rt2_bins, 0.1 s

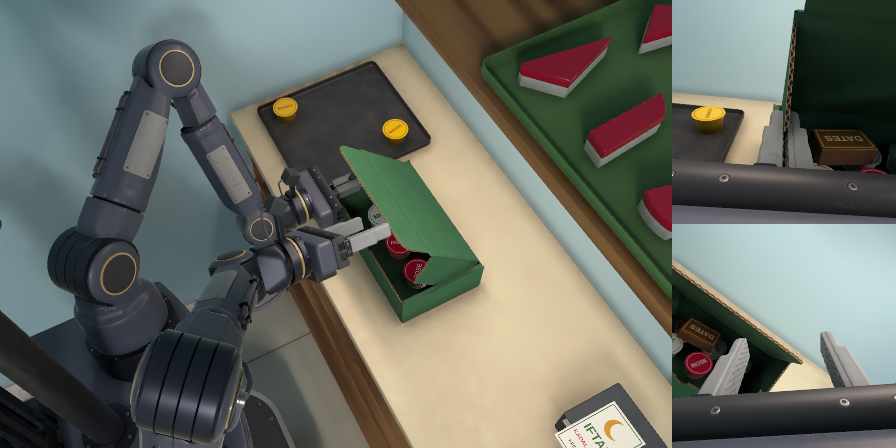R 468 33 277, 96 10 -26, 25 -73 64, 66. L 557 227 109, 100 2 -3, 2 -100 1, 2. Base. Camera 230 -465 1194, 18 49 -85, 90 -44 -6

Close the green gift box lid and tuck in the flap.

0 131 134 134 116 131 132 102 128 128 128 128 128 128 254 128 128 128
